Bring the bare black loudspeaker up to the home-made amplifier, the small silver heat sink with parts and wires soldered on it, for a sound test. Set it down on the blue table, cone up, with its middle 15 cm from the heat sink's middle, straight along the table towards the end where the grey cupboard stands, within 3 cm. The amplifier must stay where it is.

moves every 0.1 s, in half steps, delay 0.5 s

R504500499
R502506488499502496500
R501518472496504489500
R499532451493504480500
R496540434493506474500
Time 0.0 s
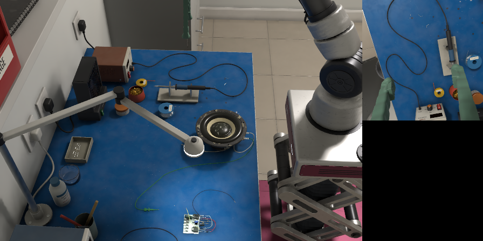C547 R498715558501600500493500400096e560608505

R493546417491508470500
R491550405490510468500
R489550398490510468500
R487548396492508468500
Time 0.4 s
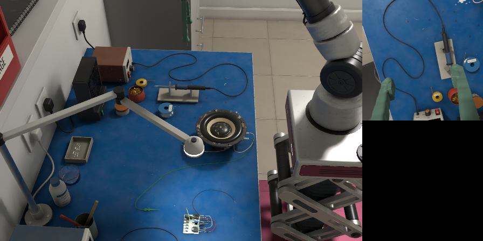C547 R498717553507600498491498400096e557609504

R490546392492508466500
R492544393493508464500
R496544393491508462500
R500544394491510460500
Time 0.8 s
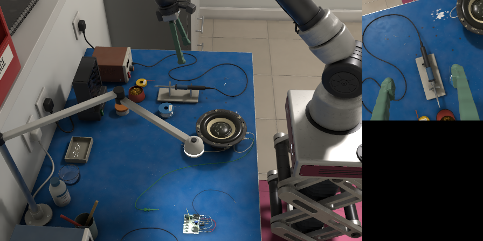C547 R496726538526596491485495401096e545618500

R508540406494510458500
R517536420494508458500
R523528443493506464500
R524516470495506473500
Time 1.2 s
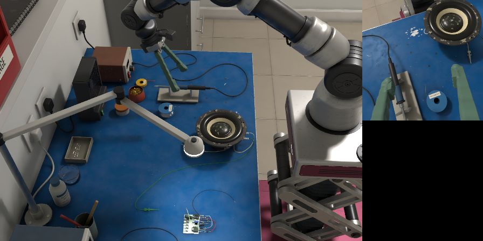C547 R492738512552584483477495403096e530632494

R519508487497504483500
R511502496
hold
hold
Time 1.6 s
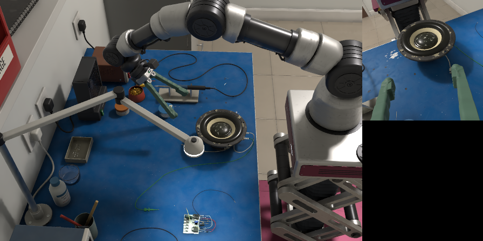C547 R494746493574563476470499405096e518654488

R506498499
hold
R507502497
R513514494
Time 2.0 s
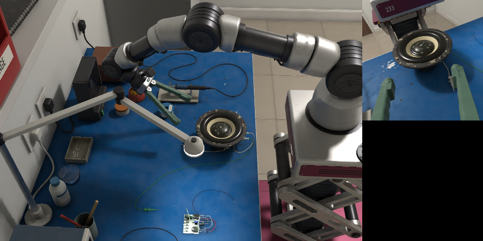C547 R496748490580554473468500405096e515663488

R524530490
R536544484
R547550478500500500500
R557550476498500491500
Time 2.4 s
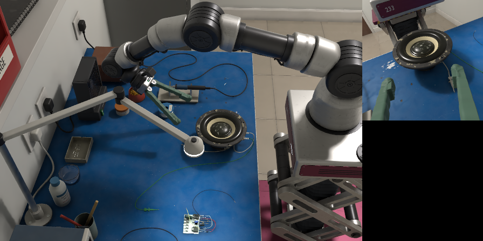C547 R496748490579554473468500405096e515663488

R568544474495500485500
R572536475493500480500
R572526475493500480500
R567516478493500480500
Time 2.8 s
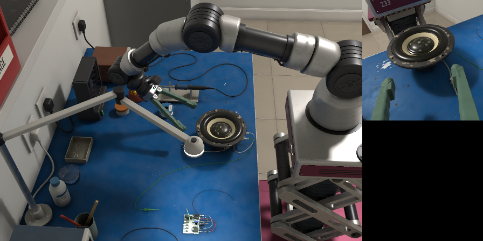C547 R501756488580554473467500405096e515663487

R556508482493500482500
R548504485495500485500
R539502487496500489500
R526500493
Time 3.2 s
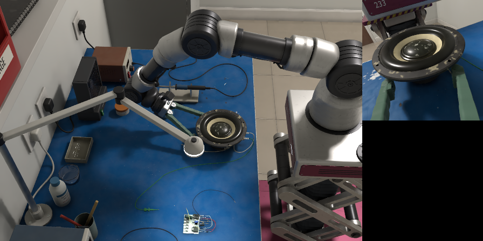C547 R515765482585543471468500405096e514667485

R515498495500500500471
R511496498
R511498498
R506496499
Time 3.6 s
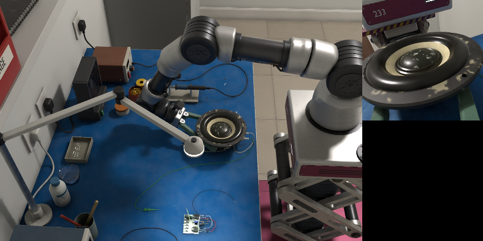C547 R527767478590530469468500405096e513672485

hold
R502494498
R502490498
R502482500
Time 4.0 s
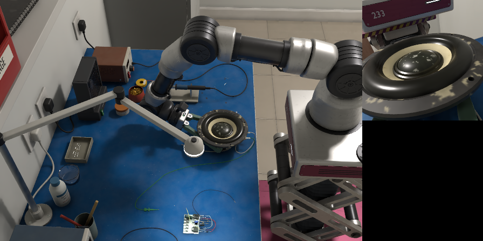C547 R529768477590529469468500405088e513671485

R502474500
R500470498
R499466496
R498472491
R498480489
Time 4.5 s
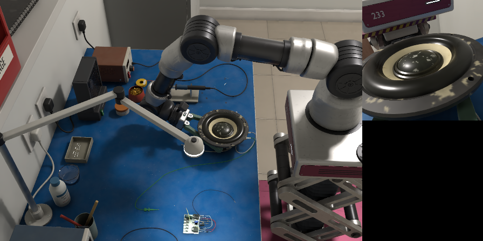C547 R530767477590530469468500405087e513671485

R499488494
R502492498
hold
hold
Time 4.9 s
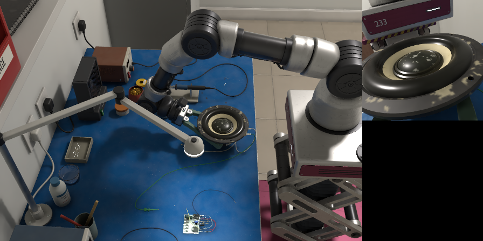C547 R529761477590530469468500405087e514666484

hold
hold
hold
R506494499
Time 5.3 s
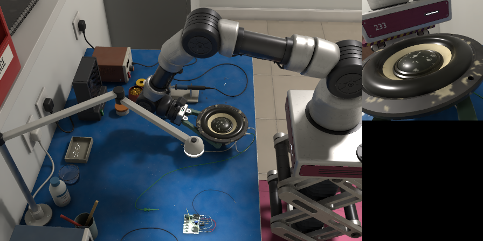C547 R529760475590530469468500405087e514665483

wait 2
R502496500
hold
R498496491500506500500
R492494478502512502500e494524497
R485492463503520505500
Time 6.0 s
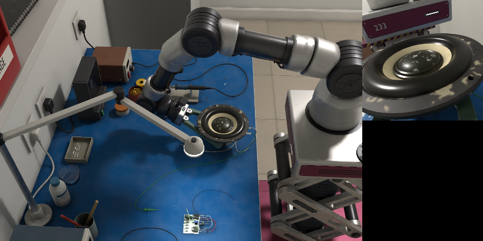C547 R529760475590530469468500405087e514664483

R477490449503526507500
R471490440503532507500
R466492433501536504500
R463492424500536502500
R460492419498536500500
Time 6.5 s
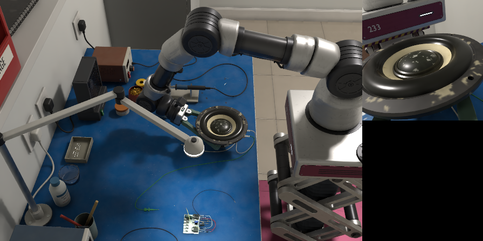C547 R527759472588531464462500408087e514664483

R459494417496536497500
R459498417494532497500
R461508424494526497500
R469518437494518497500
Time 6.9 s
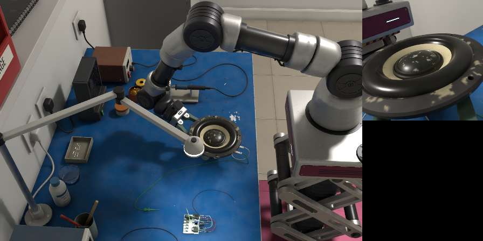C547 R520759459576534445441500419087e515660484

R479526457496512497500
R490528478
R498526489
R503520496
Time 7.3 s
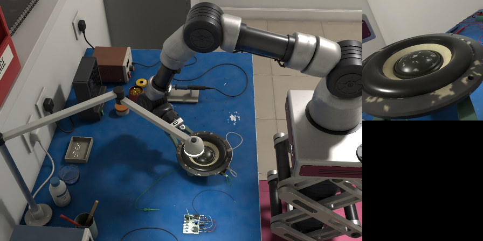C547 R511759441561531427423500436087e515660484

R502510498
R504502501
hold
hold
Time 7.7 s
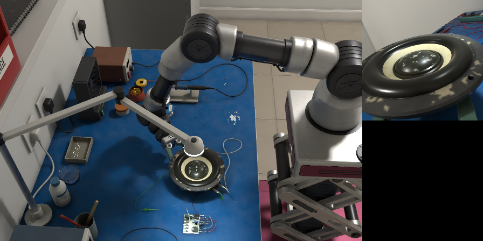C547 R507766433556529423419500441087e513668482

R502504500500500500510
hold
R502502502
hold
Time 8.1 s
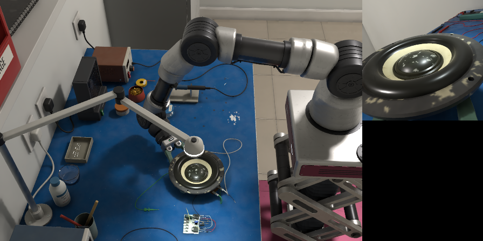C547 R506768433556529423419500441087e513671482

R502498502
R499498506
R491498515
R483496525
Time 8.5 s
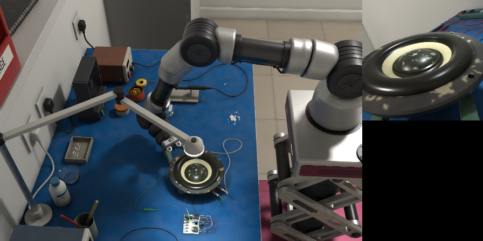C547 R506768433556529423419501441096e512671482

R475496538
R468494549
R462486560
R458474563
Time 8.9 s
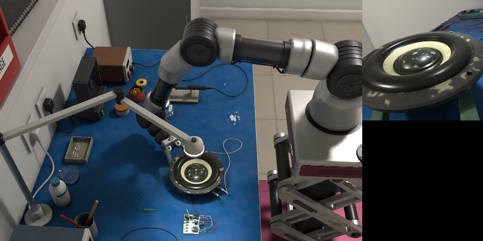C547 R506768434556529423419500441096e513672483

R461456556
R471442547
R480434533
R490436519e500504500
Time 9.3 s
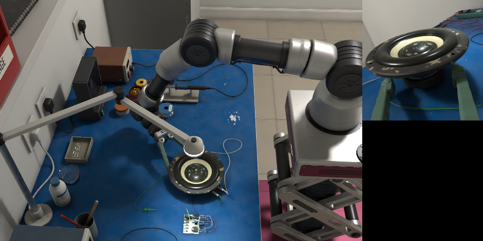C547 R500768442556529423419500441096e513675486

R497446507
R500458502
R502478500500500500500
hold
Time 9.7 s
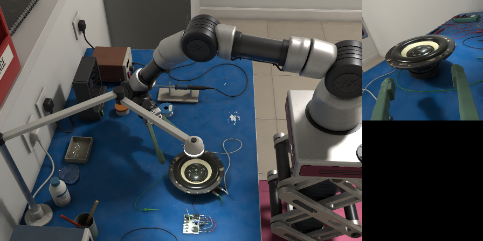C547 R491759454556529423419500441096e514675492

R504498499
hold
hold
hold
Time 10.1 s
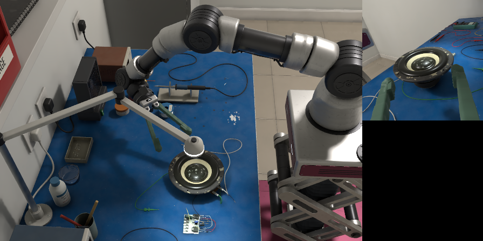C547 R489747457556529423419500441096e515668492

hold
hold
hold
hold
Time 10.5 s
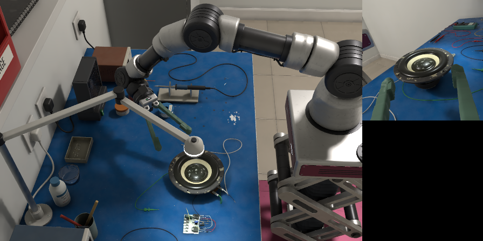C547 R489747457556529423419500441096e515667492

hold
hold
hold
hold
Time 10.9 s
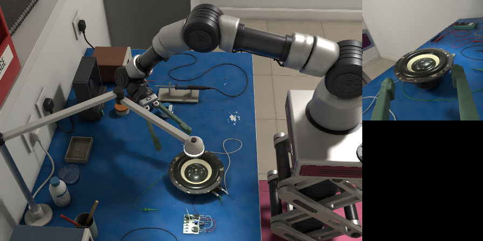C547 R489747457556529423419500441096e515667492

done
